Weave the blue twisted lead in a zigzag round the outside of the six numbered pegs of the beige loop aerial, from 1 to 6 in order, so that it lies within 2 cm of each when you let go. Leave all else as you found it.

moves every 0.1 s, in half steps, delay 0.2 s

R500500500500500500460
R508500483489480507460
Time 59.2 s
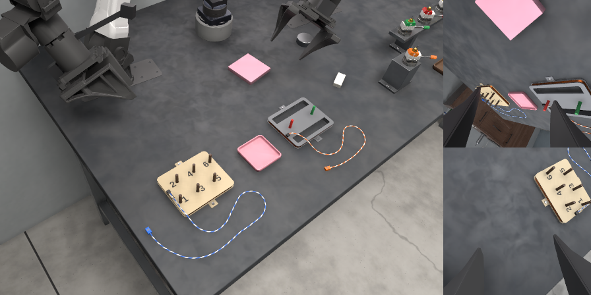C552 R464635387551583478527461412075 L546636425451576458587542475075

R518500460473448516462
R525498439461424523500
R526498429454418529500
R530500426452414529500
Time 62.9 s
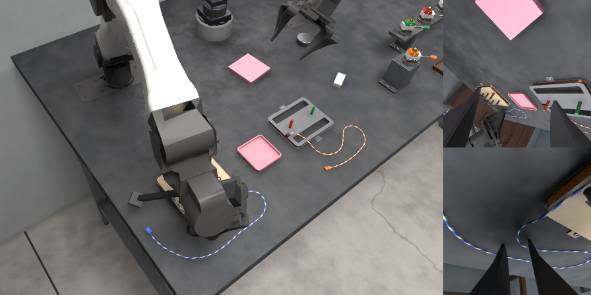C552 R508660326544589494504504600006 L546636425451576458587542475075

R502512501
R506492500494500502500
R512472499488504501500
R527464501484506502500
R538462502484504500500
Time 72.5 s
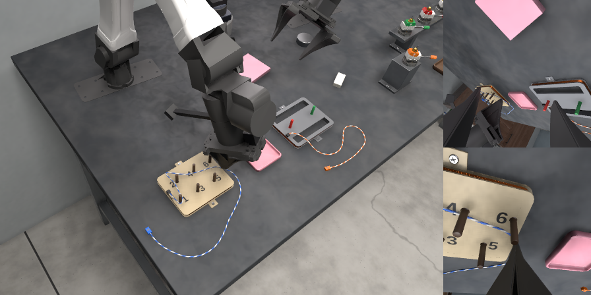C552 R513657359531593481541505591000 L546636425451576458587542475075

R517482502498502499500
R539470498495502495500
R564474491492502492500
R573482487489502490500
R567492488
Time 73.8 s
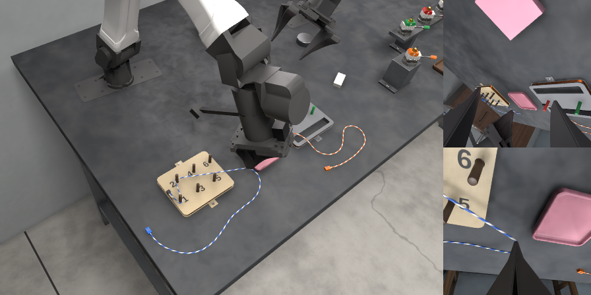C552 R526651357532592476543509590000 L546636425451576458587542475075

R494414431485502492500
R494436408485502492500
R493460396488502493500
R490484387488502495500
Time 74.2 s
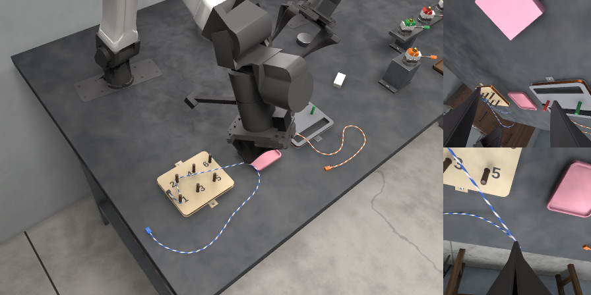C552 R521638347531590471545513588000 L546636425451576458587542475075

R488500387490500492500
R487526396489500490500
R492550409487498489500
R511568433
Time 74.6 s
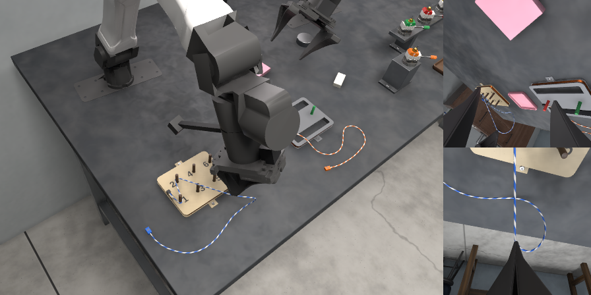C552 R514641329528590468547516587000 L546636425451576458587542475075

R536578463
R560554500491494488500
R576520529493492488500
R575502556496484493500
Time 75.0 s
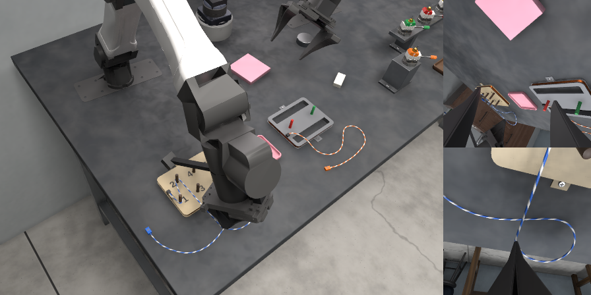C552 R516654325530589466547517587000 L546636425451576458587542475075

R553500583500478500500
R529486594498474501500
R508466591496474501500
R490442579494476502500
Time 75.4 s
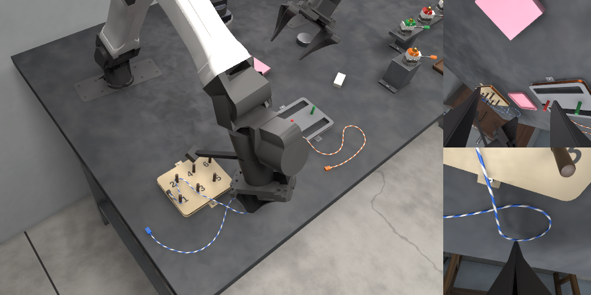C552 R526656340534589471535516592000 L546636425451576458587542475075

R473430567495476503500
R454440568495474505500
R438460570494470510500
R424484572495466512500
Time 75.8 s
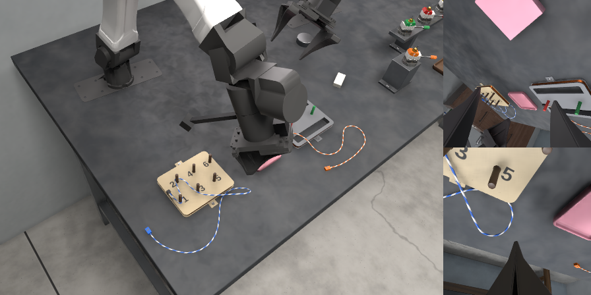C552 R522645353537589473520520596000 L546636425451576458587542475075

R418498564495466512500
R409506547493466512500
R408510529492466510500
R409514510493470512500
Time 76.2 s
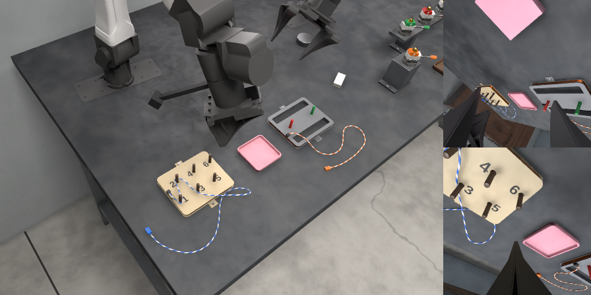C552 R507643364535591477497526597000 L546636425451576458587542475075

R421520498494474516500
R438530494495482514500
R457540495499492511500
R477554500
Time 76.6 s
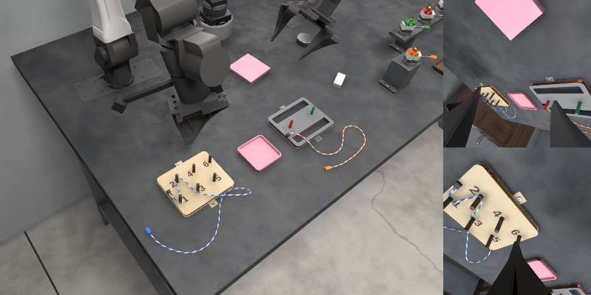C552 R492647363530593477478530593000 L546636425451576458587542475075

R496560501
R501554502
R498538501
R498520501
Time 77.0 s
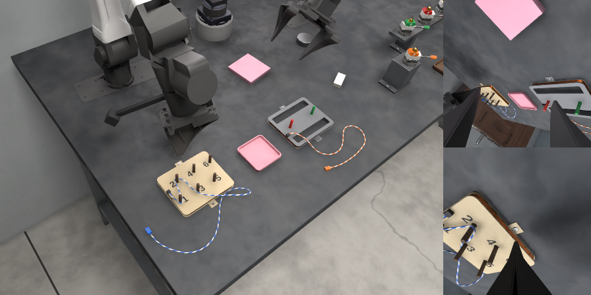C552 R490656363529593477477530593000 L546636425451576458587542475075

hold
R496510501
hold
R497504503502500501524
R497476503502502499500
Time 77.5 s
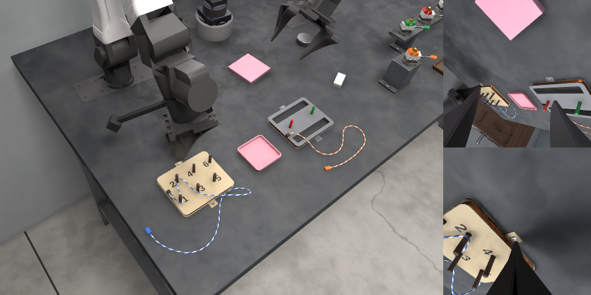C552 R490658363529593477477530593000 L546636425451576458587542475075

R499444498505506497500
R520422474509516487500
R544422449515526477500
R561446436520530476500
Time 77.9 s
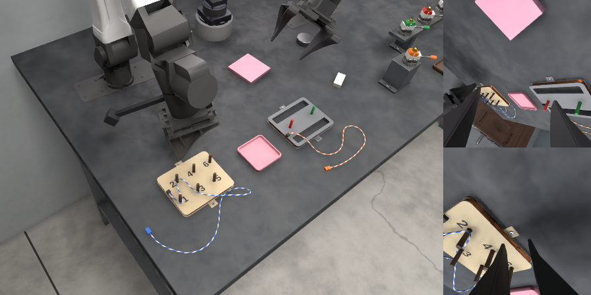C552 R490650362529594480482526595024 L546636425451576458587542475075

R565476435523530479500
R561494442524528481500
R551498449521524484500
R529500469514514490500
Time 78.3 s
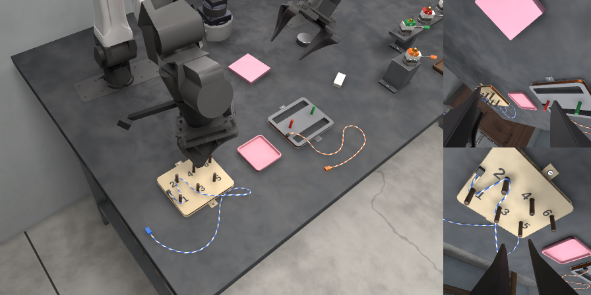C552 R503643349540590484504515599024 L546636425451576458587542475075

hold
hold
hold
R530512490508500498500
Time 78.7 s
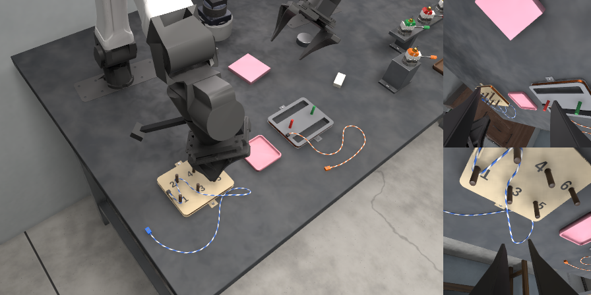C552 R506643345543589486510511599024 L546636425451576458587542475075

R556524479510500497500
R564536475512498499500
R557542483
R544546492506498498500
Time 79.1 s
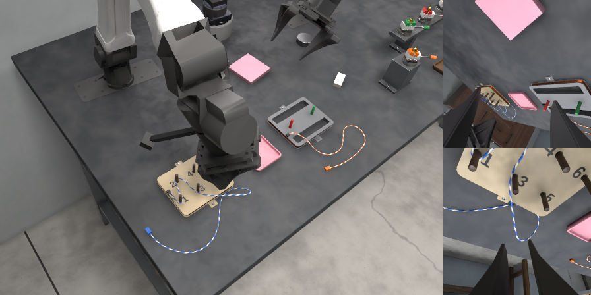C552 R514647341544589489509507599024 L546636425451576458587542475075

R528548503
R518534504
R508524508
hold
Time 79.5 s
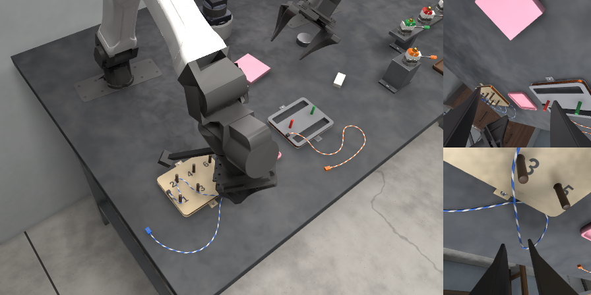C552 R520653340545589490509507599024 L546636425451576458587542475075

R501518510506500500500
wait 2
R500522508
R500524508
R502522508
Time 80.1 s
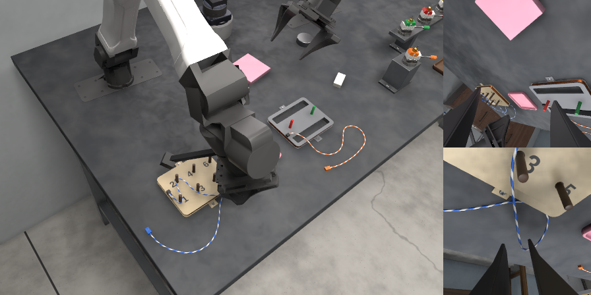C552 R520653340545589490509507599024 L546636425451576458587542475075

hold
hold
hold
R502514506504500499476
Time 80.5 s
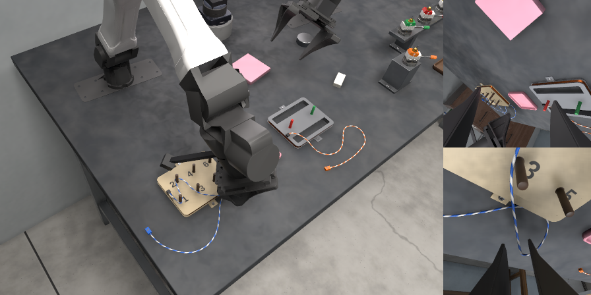C552 R520654340545589491508506599024 L546636425451576458587542475075

hold
hold
hold
R506510507500502500500
R515504510496504501500
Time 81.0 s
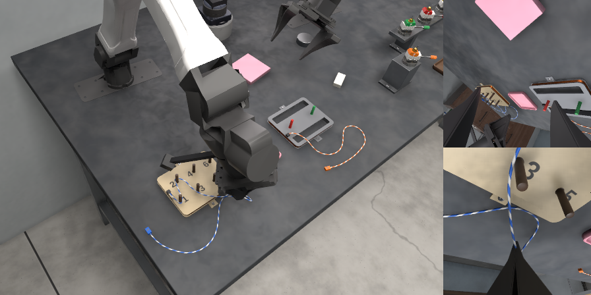C552 R520655340545589491508506599000 L546636425451576458587542475075

R522496511492506502500
R523488508490504501500
R521484503489504499500
R522480498
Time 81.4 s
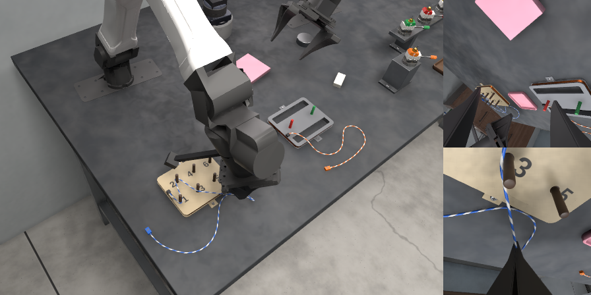C552 R522656342542590488511508599000 L546636425451576458587542475075

hold
hold
hold
hold
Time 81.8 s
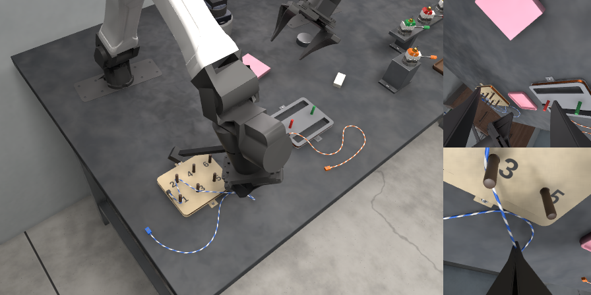C552 R522656342540591486513509599000 L546636425451576458587542475075

R514466521488490495500
R505454548483482498500
R487444559478474502500
R471444555476472504500
R462458552477468506500
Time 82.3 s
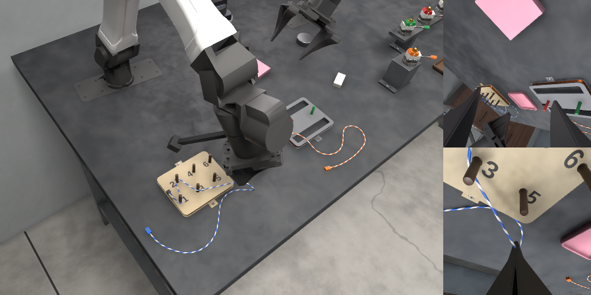C552 R520651350538591483503517599000 L546636425451576458587542475075

R454478554481464507500
R448492547486464510500
R446496537487464514500
R449500526489468520500
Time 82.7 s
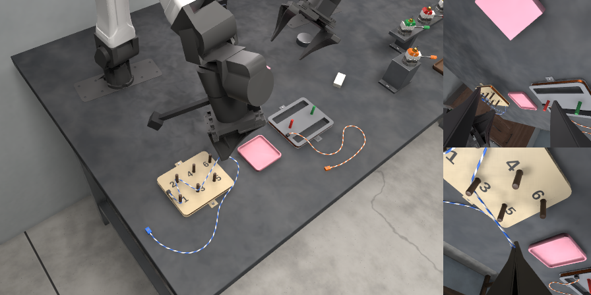C552 R509646359535591479481528594000 L546636425451576458587542475075

R448504522490472523500
R444506515491474527500
R439510506489474530500
R442516499491480527500
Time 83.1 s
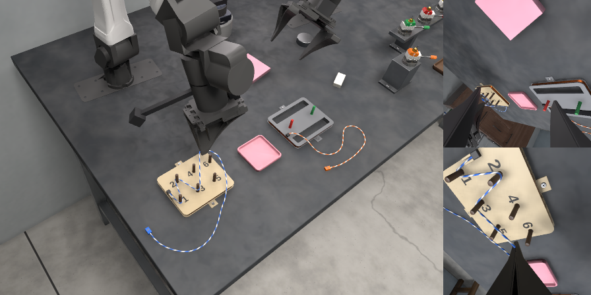C552 R500647360525593475459534585000 L546636425451576458587542475075

R447526496494486522500
R463542502498494515500
R482554509
R492552508
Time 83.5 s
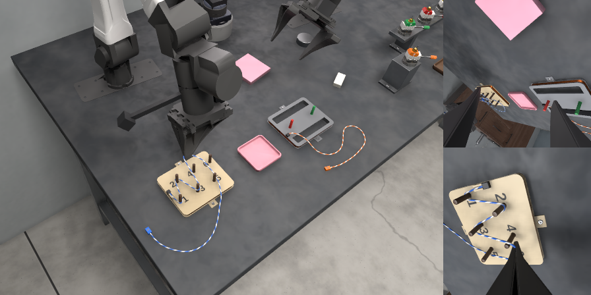C552 R493651358516595472446532578000 L546636425451576458587542475075

R495542503
R495526503
R500500500500500500500
hold
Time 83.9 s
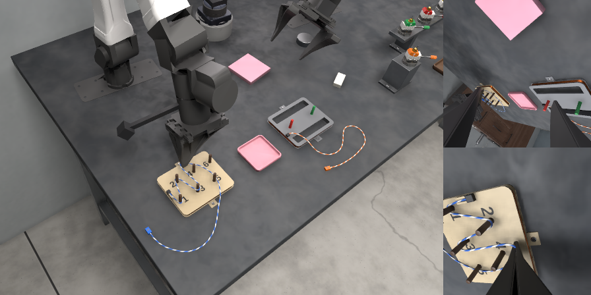C552 R492657359516595472446532578000 L546636425451576458587542475075

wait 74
R500500500500500500524
hold
hold
hold
hold
